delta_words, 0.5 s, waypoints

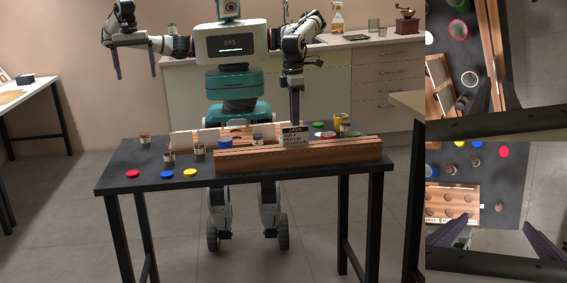R -333 322 1625, 0 100 0, -100 0 9, 128. L 234 477 1353, 0 100 1, 0 1 -100, 24. Base. Camera 642, -4 36 93, 99 10 0

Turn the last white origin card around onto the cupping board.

R right 0 L right 1 down 37 near 1 tipaway 0 B500500500
